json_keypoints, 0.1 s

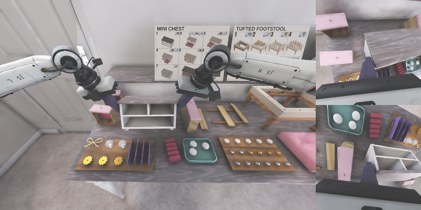R 514 -93 145, 19 29 -94, -8 96 27, 0. L 508 181 144, 20 -27 -94, -4 -96 27, 0. Base. Head 0 42. Camera 154 0 489, 74 0 -67, 0 -100 0
{"right": {"points": [490.8, -127.5, 257.2, 514.8, -102.8, 141.8, 513.2, -83.7, 147.3]}, "left": {"points": [483.8, 213.6, 257.0, 507.5, 171.1, 146.9, 508.3, 190.3, 141.5]}, "base": [0.0, 0.0, 0.000], "head": [0.002, 0.734]}

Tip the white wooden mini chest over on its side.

{"right": {"points": [494.1, -119.0, 264.7, 507.7, -92.2, 148.0, 506.3, -72.8, 154.1]}, "left": {"points": [487.2, 204.7, 264.3, 500.5, 159.4, 153.5, 501.1, 178.5, 147.6]}, "base": [0.0, -0.1, 0.000]}
